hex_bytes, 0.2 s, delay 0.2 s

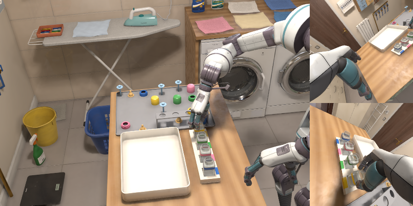R 149 1159 1354, -5 100 2, -60 -2 -80, 42, tips 21 27 153, 34 89 155, 9 89 155. L 324 916 771, 0 100 -1, 99 0 -13, 119, tips 21 14 152, 30 -130 154, 6 -130 154. Base. Camera 1268, -4 60 80, 100 6 0

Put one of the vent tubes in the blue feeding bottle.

7C37F373780180080E9948007F28007FD8118008008167FA800800800800800800000800800800800800800800800800800800800
